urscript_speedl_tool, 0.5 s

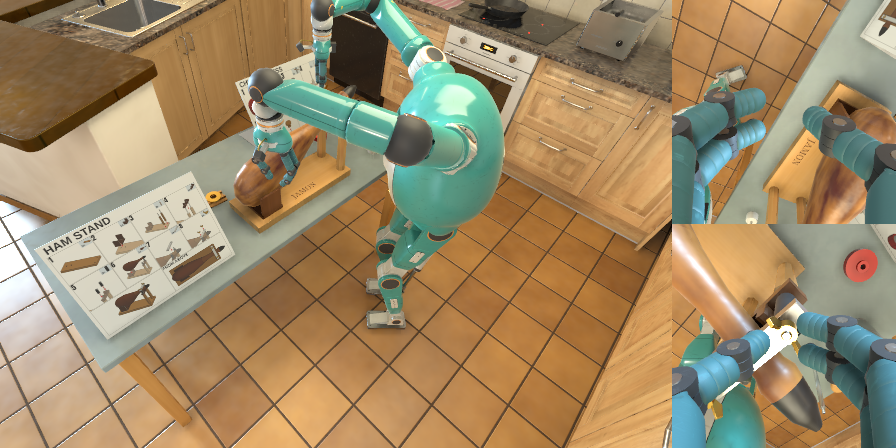R -21 654 1241, 0 100 -1, -8 1 100, 17, tips 0 -18 145, 12 16 147, -12 17 146. L -117 619 698, 2 100 1, -94 2 33, 24, tips 0 21 146, 12 -20 146, -12 -20 146. Base. Camera 1788, 3 75 66, 100 -5 0

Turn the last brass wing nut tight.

speedl(in_tool([0.000, -0.001, 0.027, -0.01, 0.00, -0.32]), a=5) # right
rq_move(220) # right
set_thumb([0.000, 0.000, 0.000]) # right
set_index([0.000, 0.000, 0.000]) # right
set_middle([0.000, 0.000, 0.000]) # right
speedl(in_tool([0.000, 0.000, 0.000, 0.00, 0.00, 0.00]), a=5) # left
rq_move(207) # left
set_thumb([0.000, 0.000, 0.000]) # left
set_index([0.000, 0.000, 0.000]) # left
set_middle([0.000, 0.000, 0.000]) # left
set_base([0.000, 0.000, 0.000])
